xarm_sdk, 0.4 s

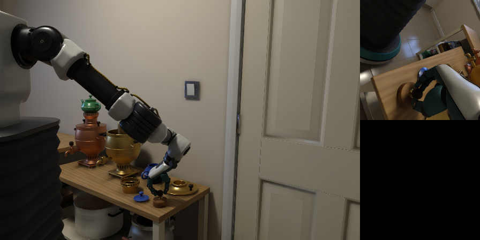R 298 -471 60, 19 -12 -97, 8 99 -11, 23, tips 15 28 124, 24 66 125, 6 65 125, -10 40 66, -21 39 59. Base. Camera -791 -583 525, 99 3 -15, 3 -100 2
arm.set_servo_cartesian([298.0, -470.8, 59.8, -173.5, 11.2, 176.6])
arm.set_gripper_position(205)
arm.move_thumb(15.4, 27.7, 123.9)
arm.move_index(23.7, 66.0, 125.4)
arm.move_middle(6.5, 65.5, 125.2)
arm.move_ring(-10.3, 39.9, 65.7)
arm.move_little(-21.5, 38.8, 59.4)
base.move(0.0, 0.0, 0.0)

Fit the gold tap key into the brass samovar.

arm.set_servo_cartesian([298.0, -470.9, 60.0, -173.5, 11.2, 176.6])
arm.set_gripper_position(42)
arm.move_thumb(14.9, 31.7, 123.4)
arm.move_index(23.6, 61.1, 125.4)
arm.move_middle(6.5, 61.7, 125.2)
arm.move_ring(-10.5, 40.1, 65.5)
arm.move_little(-21.5, 39.5, 59.2)
base.move(-0.1, 0.3, 0.0)
